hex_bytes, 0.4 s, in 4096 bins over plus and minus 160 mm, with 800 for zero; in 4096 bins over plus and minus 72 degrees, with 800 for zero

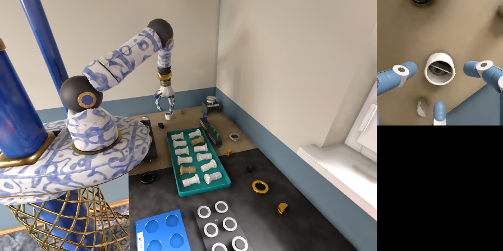R -136 509 1015, 0 100 0, -47 0 88, 66, tips 0 -41 146, 36 21 147, -36 20 146. Base. Camera 1354, -1 53 85, 100 3 0

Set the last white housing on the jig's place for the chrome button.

7F4805970800800800889800800800800800800800800800800800800
